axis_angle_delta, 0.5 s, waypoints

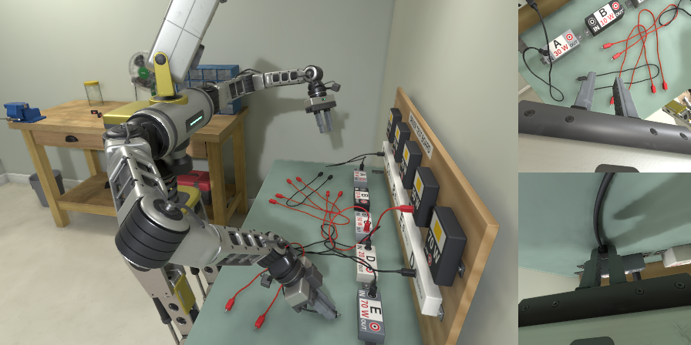R 508 -252 866, 67 2 -74, -3 100 0, 12. L 452 390 1083, 31 -31 -90, -72 -70 0, 27. Base. Camera 491 -785 1474, -22 87 -44, 97 24 -3

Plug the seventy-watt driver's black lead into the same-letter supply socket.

right position: 0.4 1.4 7.3; rotation: -1.00 -0.02 -0.06 7.5; gripper: 0.0
left position: 0.0 0.0 0.0
base: 0.0 0.0 0.0
